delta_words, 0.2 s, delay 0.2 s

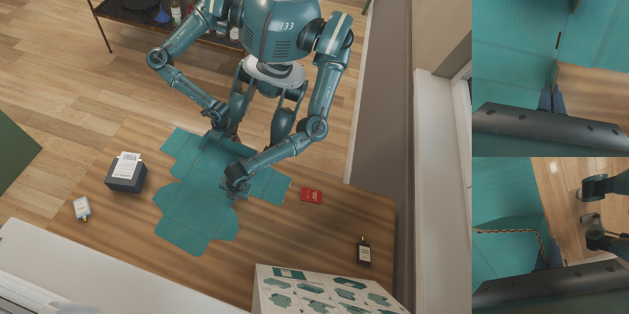R -29 958 636, 0 100 -1, 44 1 90, 3. L 40 932 376, 4 100 6, 90 -1 -44, 2. Base. Camera 1722, 4 86 51, 100 -4 0

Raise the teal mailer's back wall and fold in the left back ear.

R down 1 near 1 tipaway 0 close 3 L right 12 up 14 away 27 tipnear 8 tipleft 4 open 2 B500500500
